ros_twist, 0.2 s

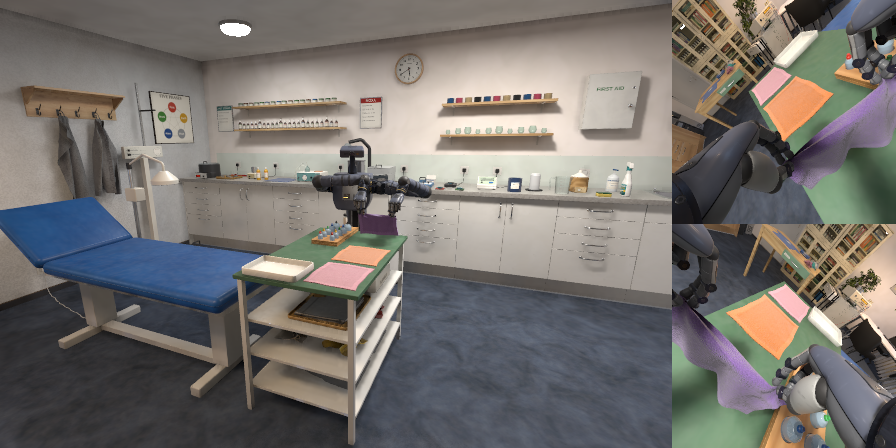R 508 161 173, 2 0 -100, 100 -4 2, 0, tips 14 45 122, 26 54 125, 1 53 124, -10 43 56, -22 42 51. L 545 359 172, 2 -1 -100, -94 34 -2, 3, tips 18 -42 122, 24 -60 125, 6 -60 125, -10 -42 56, -22 -42 51. Base. Camera 2617 545 625, -94 -25 -24, -25 97 -1

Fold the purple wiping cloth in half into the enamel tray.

right_twist: {linear: {x: 0.000, y: 0.000, z: 0.000}, angular: {x: 0.00, y: 0.00, z: 0.00}}
right_gripper: {position: 0.000}
right_thumb: {thumb_x: 0.000, thumb_y: 0.000, thumb_z: 0.000}
right_index: {index_x: 0.000, index_y: 0.000, index_z: 0.000}
right_middle: {middle_x: 0.000, middle_y: 0.000, middle_z: 0.000}
right_ring: {ring_x: 0.000, ring_y: 0.000, ring_z: 0.000}
right_little: {little_x: 0.000, little_y: 0.000, little_z: 0.000}
left_twist: {linear: {x: 0.000, y: 0.000, z: 0.003}, angular: {x: 0.00, y: 0.00, z: 0.00}}
left_gripper: {position: 0.000}
left_thumb: {thumb_x: 0.000, thumb_y: 0.000, thumb_z: 0.000}
left_index: {index_x: 0.000, index_y: 0.000, index_z: 0.000}
left_middle: {middle_x: 0.000, middle_y: 0.000, middle_z: 0.000}
left_ring: {ring_x: 0.000, ring_y: 0.000, ring_z: 0.000}
left_little: {little_x: 0.000, little_y: 0.000, little_z: 0.000}
cmd_vel: {linear: {x: 0.000, y: 0.000}, angular: {z: 0.00}}
